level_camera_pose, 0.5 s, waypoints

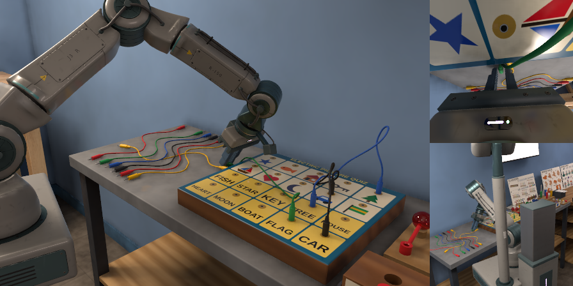R 33 382 917, -36 84 40, -74 0 -67, 17. Base. Camera 1222, 0 34 94, 100 0 0
R508596479464584540426500433017 B500500500

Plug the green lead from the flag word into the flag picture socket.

R508596479464584540426500433000
